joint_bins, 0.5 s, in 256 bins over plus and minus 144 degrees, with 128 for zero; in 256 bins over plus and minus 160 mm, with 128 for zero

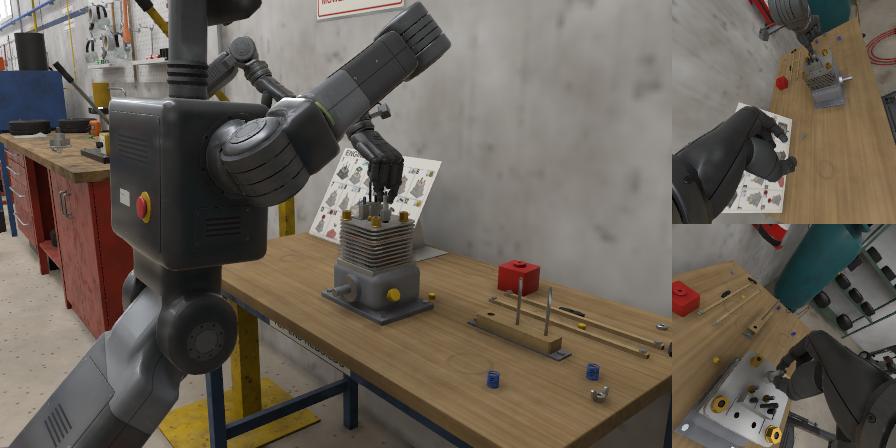R joints 126 1 -114 92 -67 106 -16, 417 -38 1002, 0 -2 -100, 8 -100 2, 1, tips 15 35 124, 18 55 126, 6 45 63, -10 43 56, -22 42 51. L joints 87 73 -45 96 114 -96 -29, 410 365 1113, -1 0 -100, -50 87 0, 15, tips 15 -26 124, 15 -68 125, 7 -43 74, -10 -40 66, -22 -39 60. Torso joints 250. Base. Camera -352 -892 1233, 58 78 -24, 80 -60 -1

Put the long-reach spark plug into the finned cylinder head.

125 127 124 114 148 131 154 0 129 128 128 128 128 128 128 128 128 128 128 128 128 128 128 128 128 128 128 128 128 128 38 128 128 128 128 128 128 128 128 128 128 128 128 128 128 128 128 128 128 128
